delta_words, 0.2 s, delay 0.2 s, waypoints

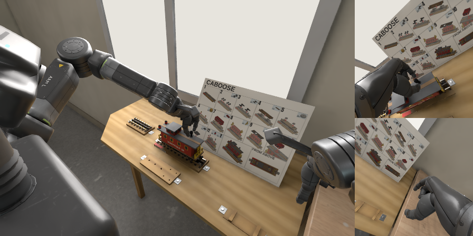R 287 389 266, 0 100 0, 64 0 77, 41, tips 15 8 124, 15 85 125, 7 43 74, -10 40 66, -22 39 60. L 38 448 561, 6 100 1, -64 5 -76, 12, tips 15 -28 125, 15 -66 125, 6 -43 74, -10 -40 64, -22 -40 59. Base. Camera 586, -2 56 82, 100 3 0

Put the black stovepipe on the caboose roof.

R left 1 cw 1 tipright 1 open 1t499500500i500500500m500500500r500500499l500500499 L up 23 near 1 tipaway 0 close 1t500500500i500501500m500500500r500500502l501501501 B500501500
